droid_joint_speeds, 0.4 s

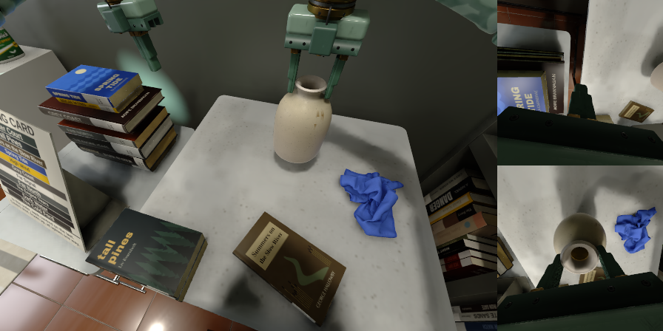R joints 121 12 -83 70 145 -130 116, 596 -50 975, 1 0 -100, -15 -99 0, 59. L joints 123 34 -94 52 150 -125 48, 664 299 962, -4 -15 -99, -27 -95 16, 0. Torso joints 163. Base. Head 9 52. Camera 226 12 1187, 61 9 -78, 15 -99 0

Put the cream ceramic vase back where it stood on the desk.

[-0.19, 0.04, 0.00, 0.13, -0.25, 0.17, -0.05, 0.56, 0.00, 0.00, 0.00, 0.00, 0.00, 0.00, 0.00, 1.00, 0.000, 0.000, 0.000, 0.000, 0.00, 0.00]
